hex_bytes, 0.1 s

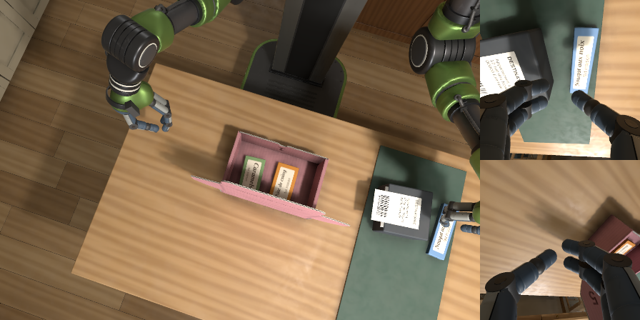R -192 777 236, 29 92 -26, 92 -20 35, 6, tips 0 -12 146, 12 11 146, -12 11 147. L 492 796 9, -12 99 -9, 89 6 -46, 26, tips 0 22 145, 12 -21 146, -12 -21 146. Base. Camera 933, 0 98 19, 100 0 0

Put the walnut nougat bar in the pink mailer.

800800800800800800F368008008008008008008008008008078898517DF8357B79A180084E8018007B28038007AB7FE800800800
